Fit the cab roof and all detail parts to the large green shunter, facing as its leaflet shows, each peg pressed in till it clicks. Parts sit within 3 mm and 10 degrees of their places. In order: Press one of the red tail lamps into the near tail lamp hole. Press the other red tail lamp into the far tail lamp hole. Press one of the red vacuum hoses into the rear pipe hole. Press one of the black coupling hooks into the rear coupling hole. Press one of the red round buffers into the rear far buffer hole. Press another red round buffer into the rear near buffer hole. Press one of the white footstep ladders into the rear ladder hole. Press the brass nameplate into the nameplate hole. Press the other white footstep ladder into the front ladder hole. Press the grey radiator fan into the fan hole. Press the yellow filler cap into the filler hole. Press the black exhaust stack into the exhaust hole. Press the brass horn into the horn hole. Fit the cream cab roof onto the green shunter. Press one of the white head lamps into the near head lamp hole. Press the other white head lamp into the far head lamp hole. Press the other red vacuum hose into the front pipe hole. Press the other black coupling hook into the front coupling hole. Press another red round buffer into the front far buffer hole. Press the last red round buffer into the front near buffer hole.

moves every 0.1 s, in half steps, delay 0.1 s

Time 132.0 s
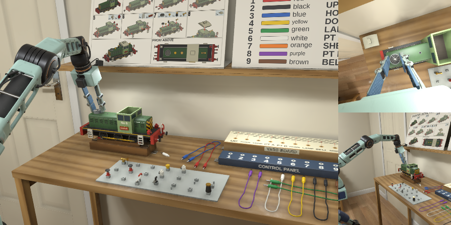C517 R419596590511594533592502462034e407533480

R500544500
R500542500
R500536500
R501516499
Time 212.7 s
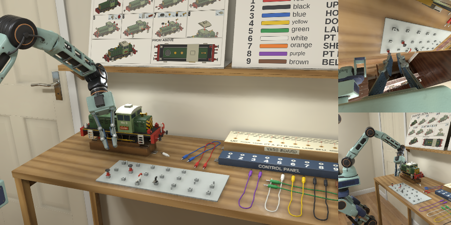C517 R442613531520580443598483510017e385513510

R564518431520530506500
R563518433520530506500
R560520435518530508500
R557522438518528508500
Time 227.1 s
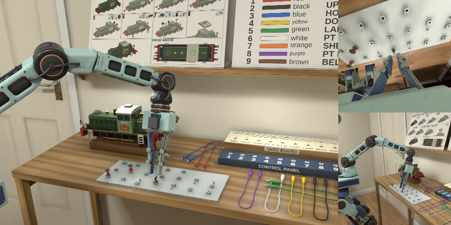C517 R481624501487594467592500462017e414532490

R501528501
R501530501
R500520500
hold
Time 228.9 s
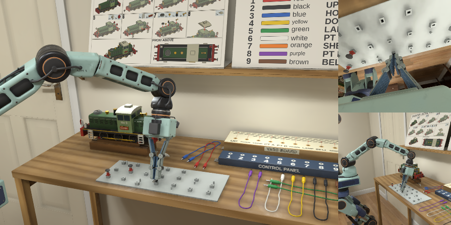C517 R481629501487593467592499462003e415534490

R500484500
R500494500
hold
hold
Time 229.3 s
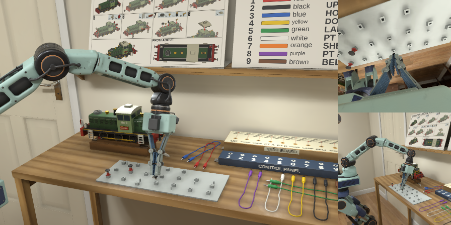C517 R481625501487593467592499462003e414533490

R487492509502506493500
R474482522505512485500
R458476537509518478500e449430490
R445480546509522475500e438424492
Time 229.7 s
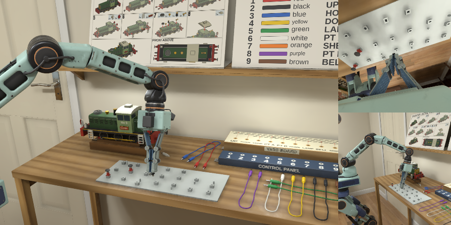C517 R477623504493595470589493456003e410527490

R436486552509522475500
R430488560511524473500
R426492561511524473500
R424494563509524472500
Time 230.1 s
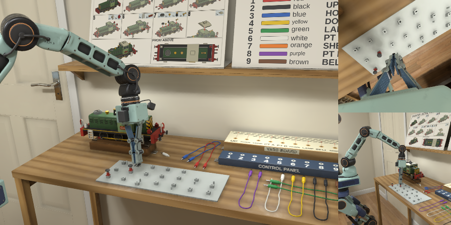C517 R463620516508597477577480440003e395512490

R423498564509524472500
R424500565511524473500
R424502565511524473500
R424504565511524473500
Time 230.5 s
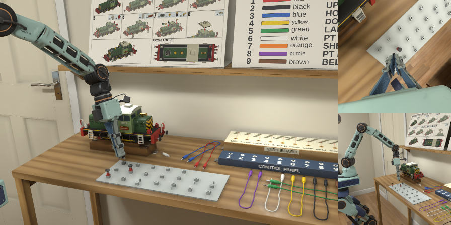C517 R446620530525595482560470426003e379502495

R426506567511524473500
R426506567509524472500
R426506567509524472500e455502540
R427506566511524471500e459508541
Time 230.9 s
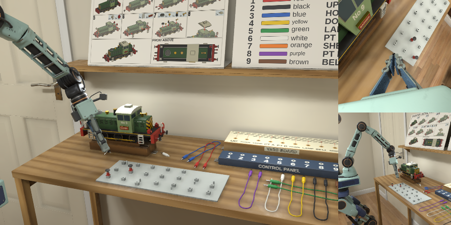C517 R428621547543588483536465413003e364500504

R427508566512524472500
R426508567512524472500
R427506566511524471500
R427506566511524471500
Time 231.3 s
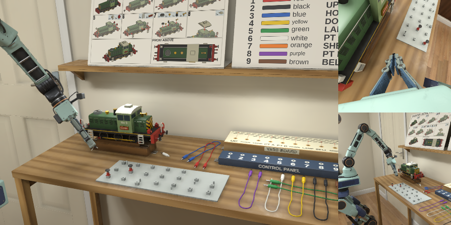C517 R414623559557580482516468407003e357502513

R429506564512522472500
R431506564511522473500
R433506566511524471500
R438506566511522471500
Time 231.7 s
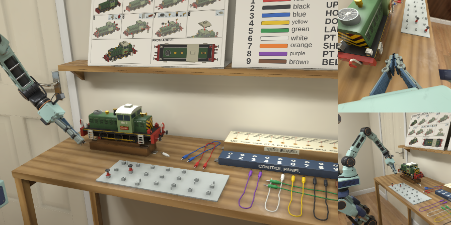C517 R398624573569569476493474404003e346511528

R451504571511520471500e455574569
R464504575512518469500e460584568
R482502577512516466500e463590562
R500496574511514468500
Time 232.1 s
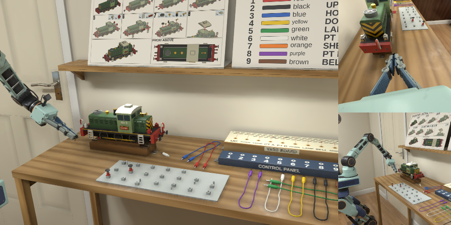C517 R388624589578554470473486405003e336527543

R518492557509510472500
R524490538506506475500
R522490523506504480500
R517492515503504489500
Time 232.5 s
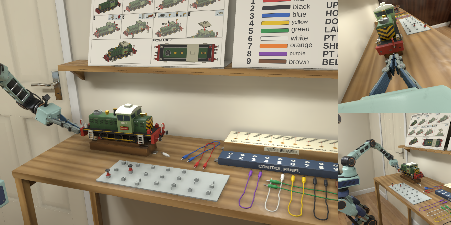C517 R391623600585540466463499407003e331544552

R510496507500502494500
R504498502500500497500
hold
hold
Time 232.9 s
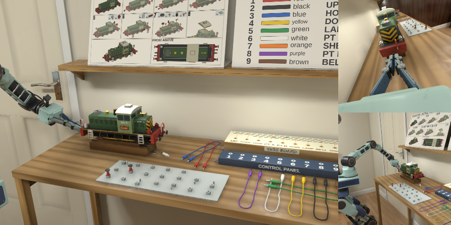C517 R393622601586536465462501407003e331547553

R506500497499500499500
R511502495497500497500
R514502495
R511500495
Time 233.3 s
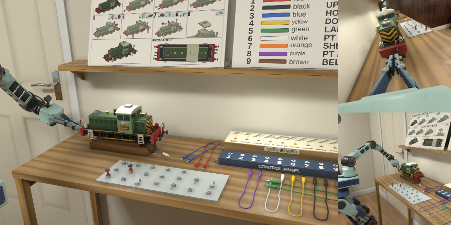C517 R394622601587535465462501407003e331548553

R511498495
R516500493
hold
R507502496
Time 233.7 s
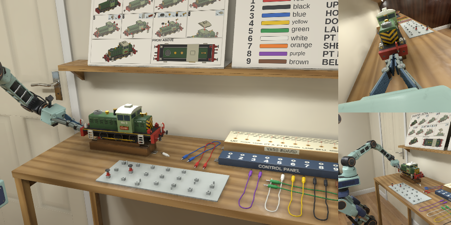C517 R396622600587535465462501407003e332547553

hold
hold
R513500493
R520500492
R524500491
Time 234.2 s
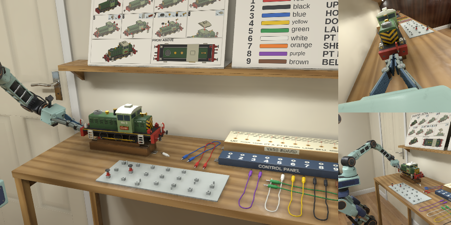C517 R396622600587535465463501407003e332546553

R526502490
R526502490
R523500489
R513498493
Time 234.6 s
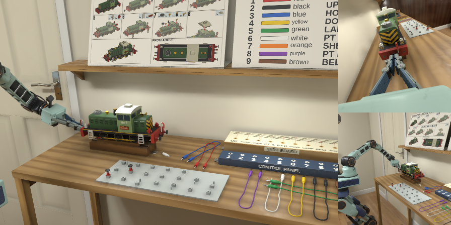C517 R397622600587536466463501407003e332546553

R501500499
R499500501
R497498500
hold
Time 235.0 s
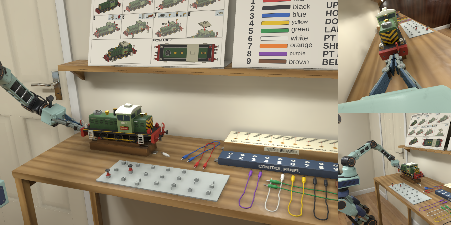C517 R397622600587535465462501407003e332547553

hold
R497498500500502500510
R497498500500502500507
hold
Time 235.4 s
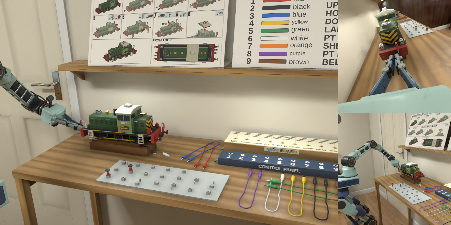C517 R396622600586535464462501408009e332547553

hold
R494502503
R484502507
R477502505497496503500
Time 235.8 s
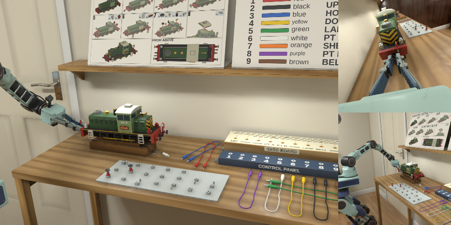C517 R395622600586535464462501408013e332547553

R477504496494490508500
R481508485491484517500
R484510474486482524500
R488512464486480526516
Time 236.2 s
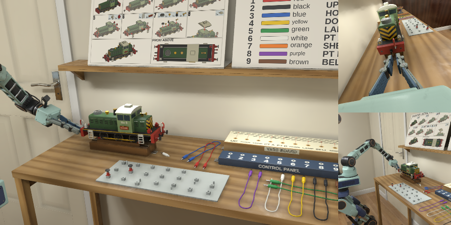C517 R391623598586541470470492405013e330543551

R496514457485478528500e527430461
R503514453485478528500e534432460
R510514449485478528500
R516510447484478526500
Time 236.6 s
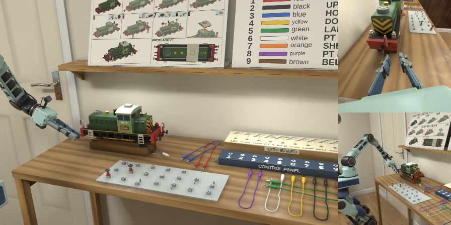C517 R391627588580556480493476403029e336525541

R523508446482478528500
R530506444483478529500
R536502445485478528500
R543498446485478528500
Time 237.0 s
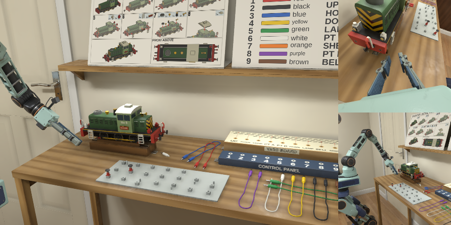C517 R396628577572568485513466407029e342515533

R550494448485478528500
R553494451484478526500
R555492451484478526500
R557492452485476528500
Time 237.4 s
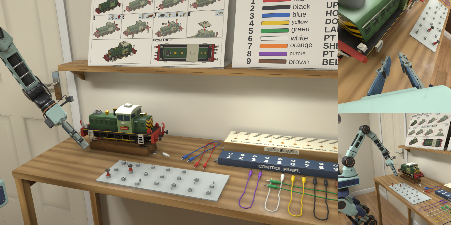C517 R407627566560579488536460415029e352506520

R557492452486476526500
R557492452485476525500
R557492455484476526500
R561490454484476526500
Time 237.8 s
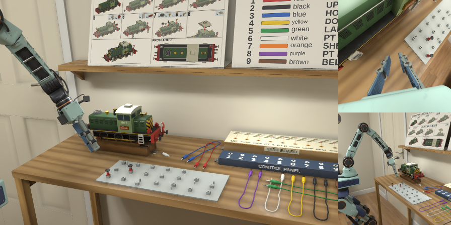C517 R421625555543589488560461430029e364501507

R560492452485476528500
R560492452485476528500
R558492454485476525500
R558494454485476525500
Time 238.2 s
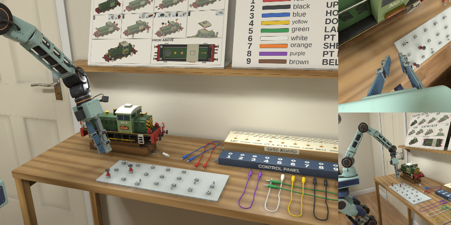C517 R432623546529594485576468444029e372501502

R557494452484476526500
R558494454484476526500e560528482
R557494455485476525500
R555498454485476525500
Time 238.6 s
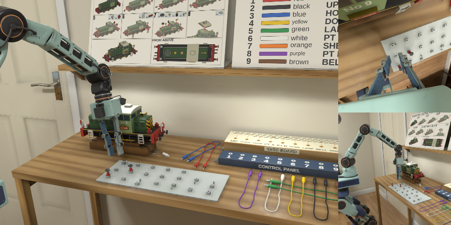C517 R444622536514596477590478462029e384506498

R551502458485476525500
R545506463486478524500
R535510473488480519500
R523512481491486514500
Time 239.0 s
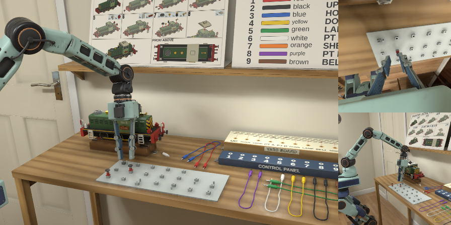C517 R456622526499595468598495482029e398517497

R515510489493490510500
R509506492
R503504497499498501500
hold
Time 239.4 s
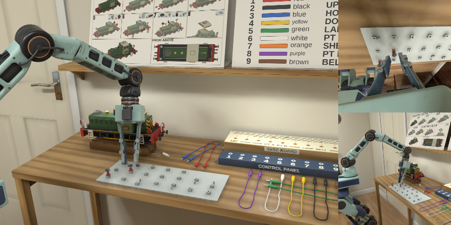C517 R458624525496593464599499486029e401520498

hold
R500512500
R500524500
R500524500
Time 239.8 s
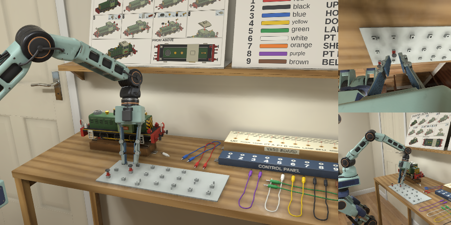C517 R458627525496593465599499486029e402521498

R500516500
hold
R500502500
R500500500500500500471
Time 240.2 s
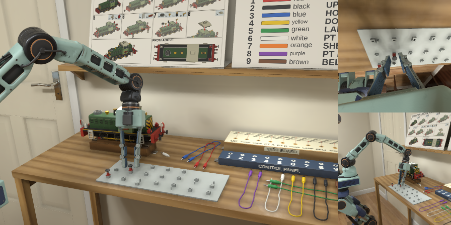C517 R458629525496593464599499487029e403522499

hold
hold
hold
hold
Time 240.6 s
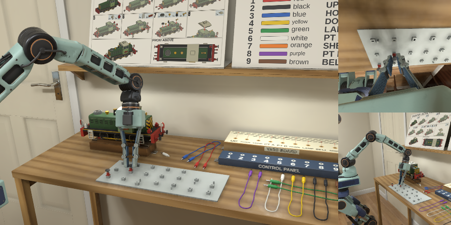C517 R458629525496593464599499486016e403522499

hold
hold
R500496500
R500490500
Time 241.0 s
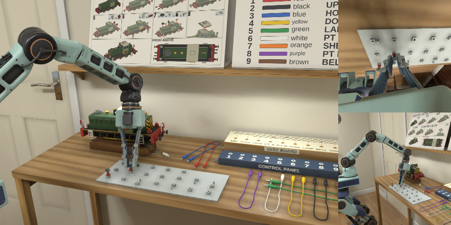C517 R458629525496593464599499486015e403522499

R500480500
R500476500
R500484500
hold
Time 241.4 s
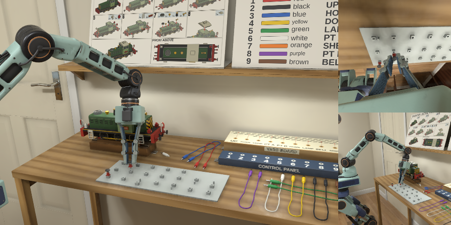C517 R458624525496593465599499487015e401520498

hold
R490490510503504494500
R478478521508512485500
R465468533509518478500
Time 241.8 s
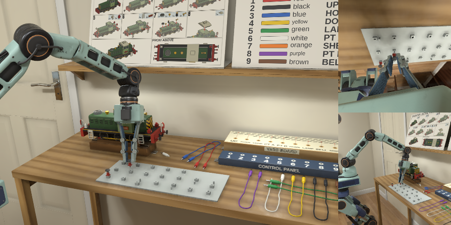C517 R457623526498594466599496484015e400519498

R458470542511520476500
R449472551512520472500
R442474555512522472500
R439474557512522472500
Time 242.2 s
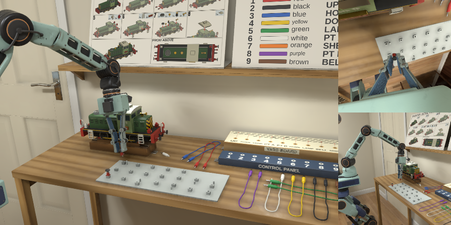C517 R447617535513596473593479469015e388509498

R440478559514522474500e442470505
R439478560514522474500e446476507
R439478560512522472500e446480512
R437480562512522472500e447486517
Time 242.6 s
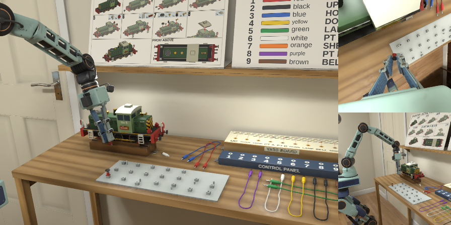C517 R433612548529594480580465451015e374502500

R439480560512522472500e453492520
R439480560512522472500e457496524
R437480562514522471500e459500530
R439480560512522469500e463506537
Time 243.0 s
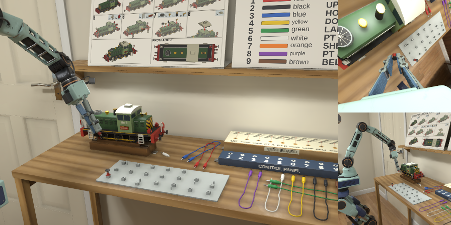C517 R418607563547586482559454434015e361500506

R440480559511522471500e468512541
R443482562512522472500
R444482560512520469500
R449484559512520469500
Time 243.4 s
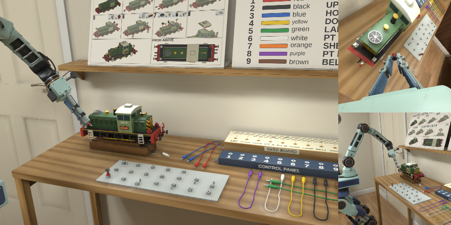C517 R407603575560578481539450423015e356502513

R451486559512520469500
R460490560512520469500
R468496563511520468500
R475508561511520468500
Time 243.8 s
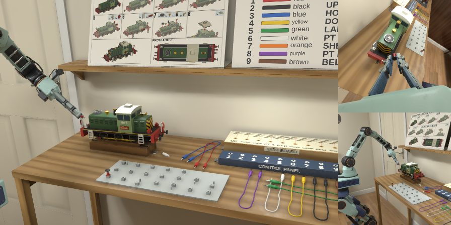C517 R397600588573564477515451414015e348510526

R482522560512520469500
R490538559514520471500
R493550556512520472500
R498560551512522472500
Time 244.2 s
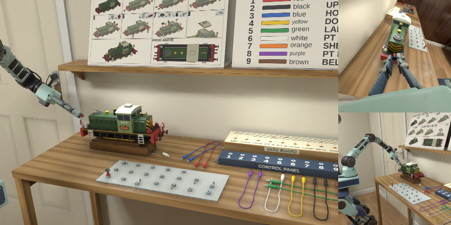C517 R393606601581549469490459410015e341528543

R503562544514522474500
R509552530512518478500
R512538519510514482500
R512524510507510488500
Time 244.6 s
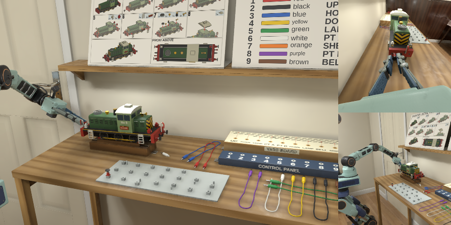C517 R394618609583538459469470410015e337555556

R511516506505506490500
R508508500
hold
R500500500500500500500
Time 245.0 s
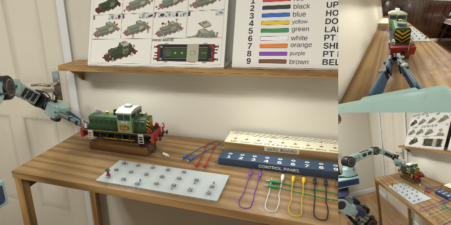C517 R396621610583534457464475410015e337565559

hold
hold
R504500499500502500500
R509502497
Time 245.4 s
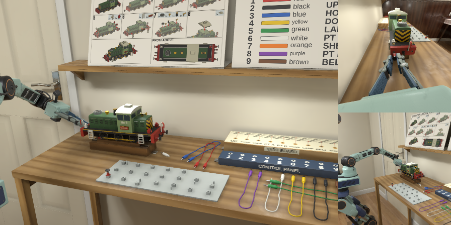C517 R395621610583534456463475410015e337566559

R510502496
R510500496
R514500495
R516500493
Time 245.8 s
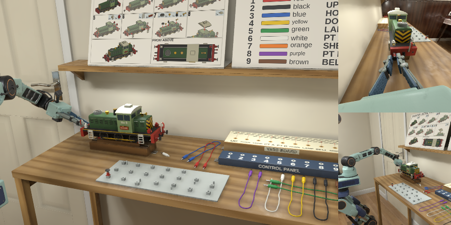C517 R398621609583534456463475411015e338565559

hold
R504500499
hold
hold
R510502496
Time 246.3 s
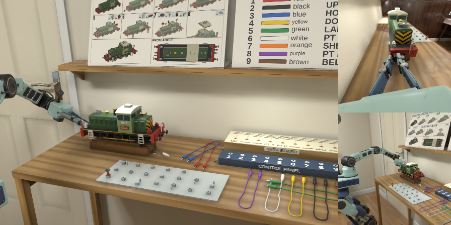C517 R399621609583534456463475411015e339564558

R517502492
R522502491
R524502491499502499500
R524502491
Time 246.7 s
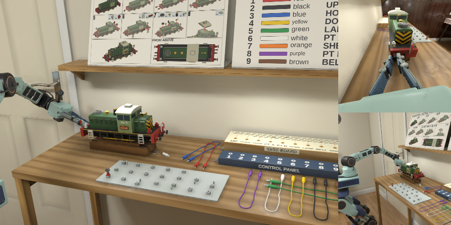C517 R399621609583535456463475411015e339563558

R522502491
R511500495
R503500500
R499500501
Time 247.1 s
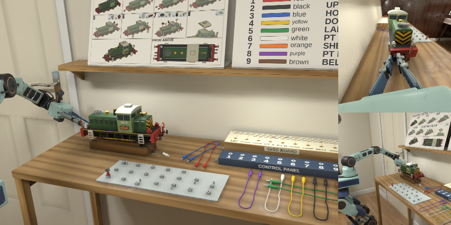C517 R399621609583534456463475411015e339564558

R499500501
R499500501
hold
hold
R499500501500500500510
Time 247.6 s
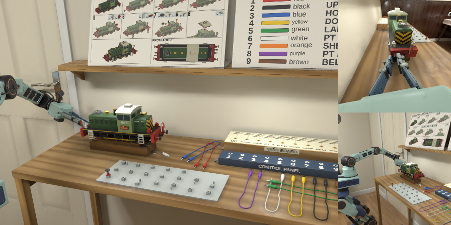C517 R399621609583534455462475411015e339565559

hold
hold
hold
R493500501
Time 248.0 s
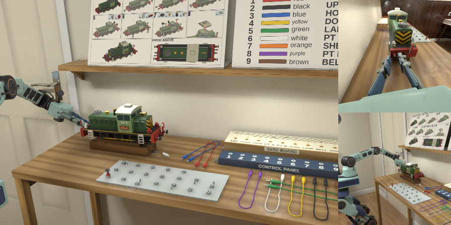C517 R399621609583534455462475411025e339565559

R481500506
R474502505498498504500e497500500
R475506494495492513500
R477506478492488518500
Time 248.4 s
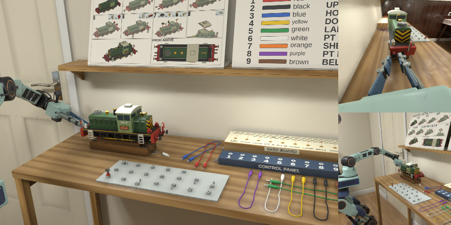C517 R395621610583535456464473411025e338563558

R474508464491486525500
R477512453488484531504
R486510442488482534500
R494512435488482534500
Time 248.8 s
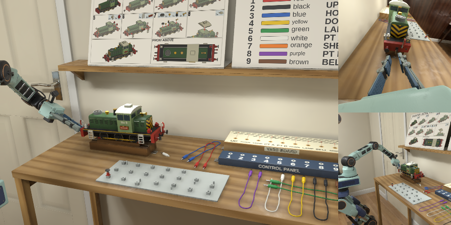C517 R391623603580545462479462410026e339547554

R501512431488482534500
R509510431489482532500
R518506428488480531500
R525504430488480531500e550432439
